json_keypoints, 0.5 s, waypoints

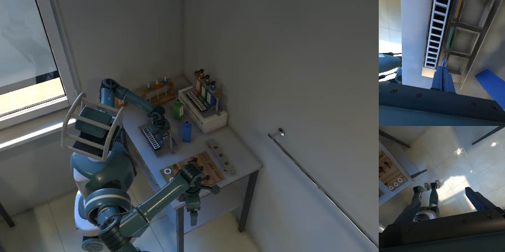R 362 -316 472, 0 0 -100, 0 -100 0, 110. L 309 406 72, 0 -1 -100, 94 35 0, 3. Base. Camera 230 -1006 1640, 12 68 -72, 99 -16 1
{"right": {"points": [361.6, -316.4, 592.3, 361.6, -251.3, 472.4, 361.6, -381.3, 472.3]}, "left": {"points": [308.9, 406.9, 192.3, 320.0, 410.2, 72.3, 298.6, 402.4, 72.3]}, "base": [0.0, 0.0, 0.000]}

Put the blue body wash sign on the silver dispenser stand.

{"right": {"points": [361.6, -316.5, 592.3, 361.7, -251.5, 472.3, 361.7, -381.5, 472.2]}, "left": {"points": [309.5, 412.6, 183.5, 319.2, 416.0, 63.5, 300.4, 409.1, 63.4]}}
